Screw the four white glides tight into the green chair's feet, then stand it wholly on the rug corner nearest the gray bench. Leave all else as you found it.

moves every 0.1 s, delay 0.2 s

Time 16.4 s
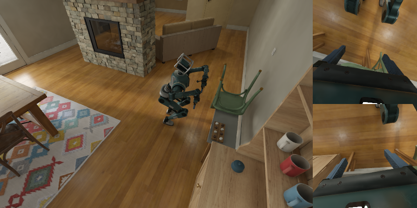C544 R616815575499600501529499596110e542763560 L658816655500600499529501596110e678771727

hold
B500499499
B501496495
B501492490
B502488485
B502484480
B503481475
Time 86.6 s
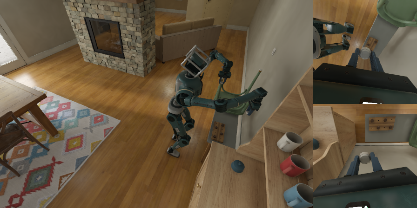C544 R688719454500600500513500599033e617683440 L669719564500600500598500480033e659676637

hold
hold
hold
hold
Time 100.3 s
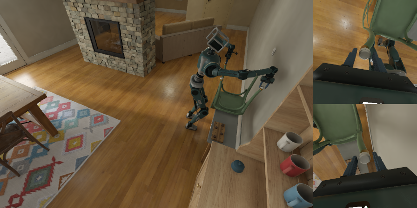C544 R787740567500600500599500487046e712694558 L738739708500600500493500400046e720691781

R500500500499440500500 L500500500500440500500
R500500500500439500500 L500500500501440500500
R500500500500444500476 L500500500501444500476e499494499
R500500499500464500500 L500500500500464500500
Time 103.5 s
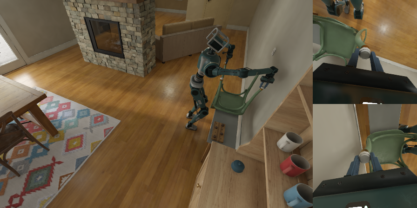C544 R787741568499600501423499563033e712690560 L738740708500600500559500581033e722697781

R500500499500535499500 L500500500501535500500
R500500499500513499500 L500500500500513500500
hold
R500500500499496500500 L500500500500496500500
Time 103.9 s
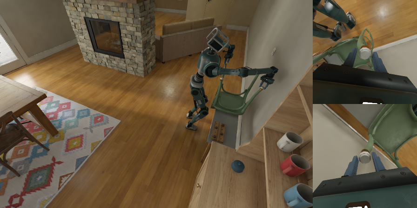C544 R787741567500600501456499590046e712688560 L738740708500600500587500549046e723698780

R500500500499475500500 L500500500500475500500
R500500500500453500500 L500500500500453500500e498496501
R499500499500442500500 L500500500500442500500
R500500499499441500500 L500500500500441500500
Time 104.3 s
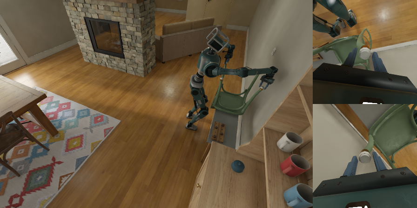C544 R787741568500600500427500569046e712688560 L738740708500600500564500577046e723698780

R500500500499440500500 L500500500500440500500e498496501
R500500501500440500500 L500500500500440500500
R500500500500440500500 L500500500500440500500
R500500500499440500500 L500500500500441500500e498496501
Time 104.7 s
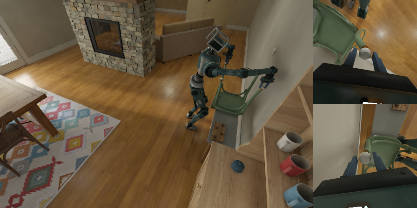C544 R787741567500600500401500487046e712690559 L738740708500600500481500598046e722696781

R500500500499440500500 L500500500500440500500
R500500500500440500500 L500500500500440500500
R500501500500440500500 L500500500500440500500e498496500
R500500500499440500500 L500500500500440500500
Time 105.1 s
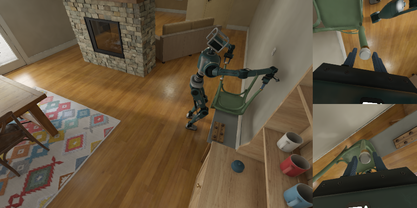C544 R787741567500600500447500415046e712692559 L738740708500600500412500548046e722695781

R500500500499440500500 L500500500500440500500
R500500500500440500500 L500500500500440500500e498495500
R500500500500441500500 L500500500501440500500
R500500500500440500500 L500500500501440500500
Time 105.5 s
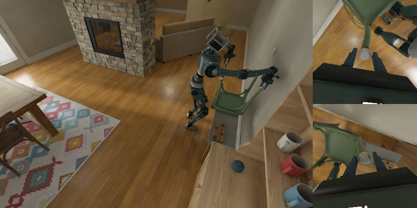C544 R787741567500600500543500410046e712693559 L738740708500600500413500451046e721693781

R500500500500441500500 L500500500500441500500
R500500500499441500500e500499500 L500500500500441499500e497495500
R500500500499440500500 L500500500500440500500
R500500500500440500500 L500500500500441500500
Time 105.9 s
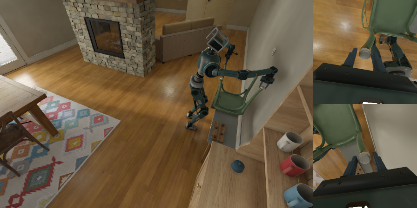C544 R787741567500600500594500466046e712694558 L738740708500600500472500404046e720692781

R500501500500440500500 L500500500501440500500
R500500500500440500500 L500500500501440500500e499494499
R500499500499441500500 L500500500500441500500
R500500500499444500477 L500500500500444500476
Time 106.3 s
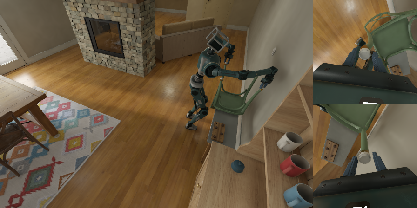C544 R787741567500600500586500552046e712695558 L738740708500600500556500417046e720690781

R500500500500465500500 L500500500500464500500
R500500499500488500500
hold
hold
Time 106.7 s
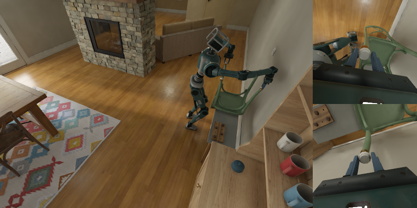C544 R787741567500600500547500588033e712695558 L738740708500600500591500458033e719690781

hold
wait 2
R500501500500524500500 L500500500500524500500e499498500
R500501500500549500500 L500500500500549500500
R500501500501559500500 L500500500500559500500
